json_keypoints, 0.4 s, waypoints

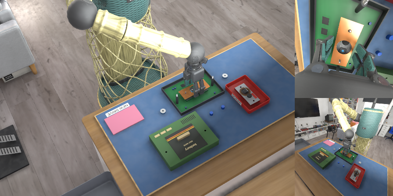R 752 -3 65, 0 0 -100, 100 -3 0, 67. Camera 1656 -651 1429, -56 25 -79, 51 85 -9
{"arm": {"points": [752.3, -2.8, 185.5, 708.6, -1.3, 65.6, 795.2, -4.0, 65.3]}}

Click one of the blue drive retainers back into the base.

{"arm": {"points": [754.9, -1.4, 218.6, 711.1, 0.1, 98.8, 797.8, -2.6, 98.4]}}
